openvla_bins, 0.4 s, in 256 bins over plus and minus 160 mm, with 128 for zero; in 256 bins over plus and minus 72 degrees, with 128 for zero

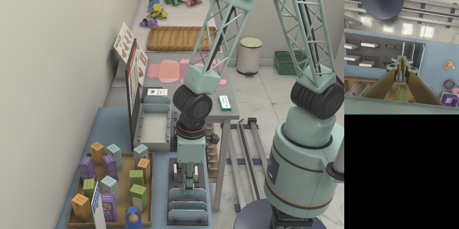R 55 245 1121, 0 82 57, -2 57 -82, 1. Camera 914, 0 -83 -56

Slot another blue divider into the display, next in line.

109 62 160 128 127 130 0
